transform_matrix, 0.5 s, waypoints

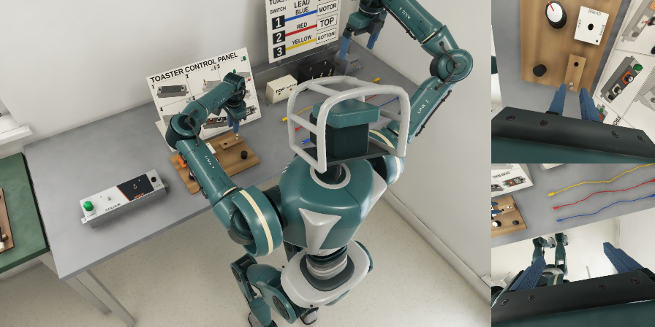R 336 -344 431, 0 0 -100, 0 -100 0, 110. L 507 9 102, 0 0 -100, 100 1 0, 26. Base. Camera -277 458 1016, 52 -34 -78, -51 -86 4
right matrix: 1.000 0.000 0.000 0.336 0.000 -1.000 -0.001 -0.344 0.000 0.001 -1.000 0.431; gripper: 0.110
left matrix: -0.015 1.000 0.003 0.507 1.000 0.015 0.004 0.009 0.004 0.004 -1.000 0.102; gripper: 0.026
base: 0.000 0.000 0.000

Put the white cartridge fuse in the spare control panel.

right matrix: 1.000 0.000 0.000 0.336 0.000 -1.000 0.000 -0.344 0.000 0.000 -1.000 0.431
left matrix: -0.004 1.000 0.010 0.509 1.000 0.004 0.001 -0.008 0.001 0.010 -1.000 0.077
